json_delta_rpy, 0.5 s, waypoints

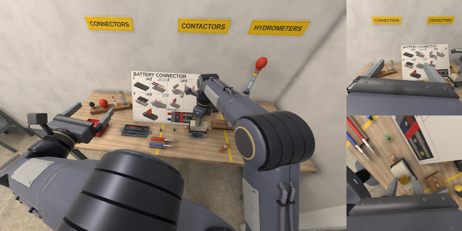R 498 59 120, 0 0 -100, 97 -24 0, 37. L 248 402 306, 98 20 -9, 19 -98 -10, 110. Base. Head 21 46. Camera 47 30 609, 65 25 -72, 36 -93 0

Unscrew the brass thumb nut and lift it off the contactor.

{"right": {"position": {"x": -0.3, "y": -0.3, "z": -0.3}, "rotation": {"roll": 0.1, "pitch": -0.2, "yaw": -23.6}}, "left": {"position": {"x": -0.1, "y": -0.1, "z": 0.1}, "rotation": {"roll": 0.1, "pitch": 0.0, "yaw": 0.0}}, "head": {"pan": 0.1, "tilt": 0.0}}
